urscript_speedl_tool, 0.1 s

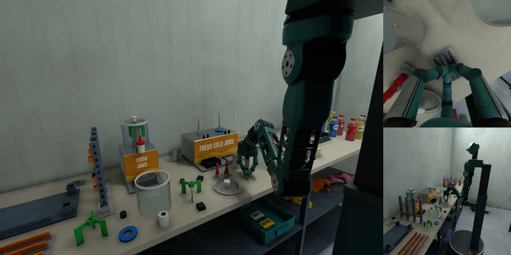R 253 429 782, 1 100 0, 66 0 -75, 1, tips 0 -7 151, 10 6 153, -6 4 151. Base. Camera 452, -1 24 97, 100 4 0

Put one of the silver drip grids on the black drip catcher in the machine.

speedl(in_tool([0.021, 0.024, -0.143, -0.23, 0.64, -0.53]), a=5)
rq_move(255)
set_thumb([0.000, 0.000, 0.000])
set_index([0.000, 0.000, 0.000])
set_middle([0.000, 0.000, 0.010])
set_base([0.000, 0.000, 0.00])
